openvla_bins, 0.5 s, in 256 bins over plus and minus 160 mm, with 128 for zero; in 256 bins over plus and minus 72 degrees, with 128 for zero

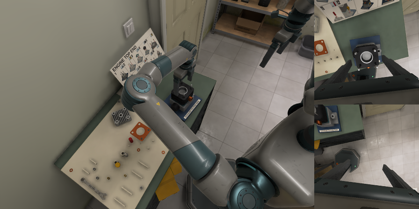R 567 -232 870, 6 52 85, 78 -56 28, 128. L 147 -105 989, 6 51 86, 64 -68 36, 118. Base. Camera 988, -6 -51 -86

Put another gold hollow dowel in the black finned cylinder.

128 128 128 128 128 128 255 128 128 128 128 128 128 235 128 128 128
